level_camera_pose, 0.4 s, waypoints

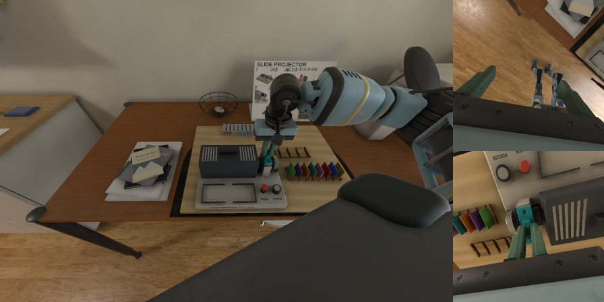R 140 378 347, 0 100 1, -100 0 -1, 11. L -395 118 59, 0 100 0, 91 0 41, 110. Base. Head -24 47. Camera 519, 0 73 68, 100 0 0
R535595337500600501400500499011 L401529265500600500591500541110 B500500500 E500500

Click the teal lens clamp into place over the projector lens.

R535597337500600501400500498000
